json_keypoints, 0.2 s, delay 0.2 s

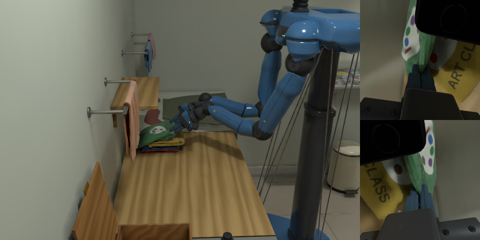R 596 -229 114, 82 6 -57, 57 -1 82, 7. L 595 -112 115, 82 -5 -57, -57 0 -82, 6. Base. Camera 594 1654 901, -2 -92 -38, -100 3 -1
{"right": {"points": [497.4, -235.9, 182.2, 588.2, -228.7, 102.9, 603.6, -228.8, 125.0]}, "left": {"points": [496.6, -105.6, 182.9, 587.6, -111.6, 103.8, 602.7, -111.5, 125.5]}, "base": [0.0, 0.0, 0.000]}

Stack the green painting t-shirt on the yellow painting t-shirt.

{"right": {"points": [495.6, -235.6, 180.9, 586.4, -228.8, 101.8, 600.6, -228.8, 122.0]}, "left": {"points": [494.9, -106.1, 181.8, 585.7, -111.7, 102.7, 599.8, -111.6, 122.5]}, "base": [0.0, -0.2, 0.000]}
